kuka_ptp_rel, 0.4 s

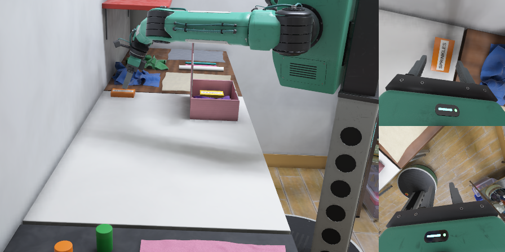R joints 83 100 -78 139 94 -92 39, 324 -433 192, 0 0 -100, -1 -100 0, 36. L joints 87 6 -107 58 76 -71 85, 774 36 56, 30 15 -94, 45 -89 0, 74. Torso joints 615. Base. Camera -206 1456 570, 40 -83 -38, -89 -45 4

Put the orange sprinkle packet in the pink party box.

R: PTP_REL {A1 -0.01, A2 -0.02, A3 -0.02, A4 -0.06, A5 -0.01, A6 0.01, A7 -0.04}
L: PTP_REL {A1 -0.53, A2 -0.36, A3 0.05, A4 -1.18, A5 -0.12, A6 0.36, A7 -0.66}
